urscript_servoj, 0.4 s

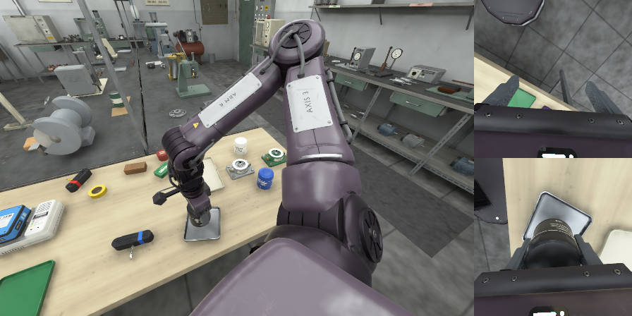R joints -41 135 31 129 -55 14 -93, 379 -237 90, 0 0 -100, 95 -30 0, 68. L joints 3 129 12 121 -80 41 128, 364 361 277, 0 0 -100, 0 100 0, 110. Torso joints 673. Base. Head -54 41. Camera 105 -67 592, 44 -61 -66, -81 -59 0
servoj([-0.7152, 2.3501, 0.5400, 2.2459, -0.9668, 0.2374, -1.6153]) # right
rq_move(98) # right
servoj([0.0573, 2.2565, 0.2176, 2.1036, -1.3979, 0.7165, 2.2261]) # left
rq_move(0) # left
set_torso([0.673])
set_base([0.000, 0.000, 0.0000])
set_head([-0.9399, 0.7158])

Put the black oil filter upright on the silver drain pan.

servoj([-0.8092, 2.3647, 0.5232, 2.2205, -0.9083, 0.1578, -1.6229]) # right
rq_move(121) # right
servoj([0.0603, 2.2554, 0.2164, 2.1044, -1.3994, 0.7174, 2.2252]) # left
set_base([0.000, 0.000, 0.0001])
